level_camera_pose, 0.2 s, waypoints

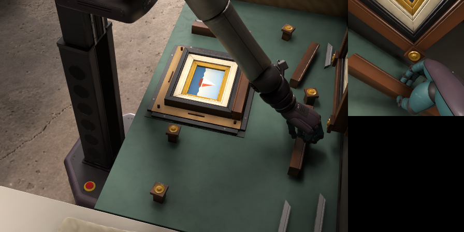R 359 997 797, 9 100 -3, 94 -9 -33, 25, tips 15 26 124, 24 66 125, 7 66 125, -10 40 61, -21 40 55. Base. Camera 1043, 0 75 66, 100 0 0
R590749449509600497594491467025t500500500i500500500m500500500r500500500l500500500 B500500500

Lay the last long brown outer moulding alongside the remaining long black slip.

R583739456509600497594491467010t502520494i499490497m499490496r500500498l500500499
